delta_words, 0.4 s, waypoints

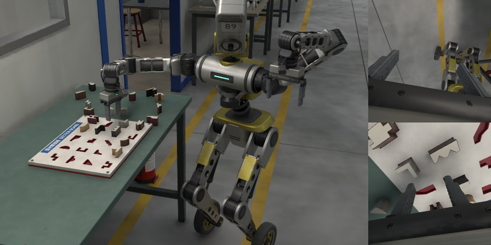R -317 822 1828, -4 100 2, -52 0 -85, 56. L 352 613 1503, 0 100 0, -80 0 60, 110. Base. Camera 907, 0 42 91, 100 1 0

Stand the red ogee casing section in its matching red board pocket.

R right 86 away 45 tipaway 4 cw 32 tipleft 3 open 9
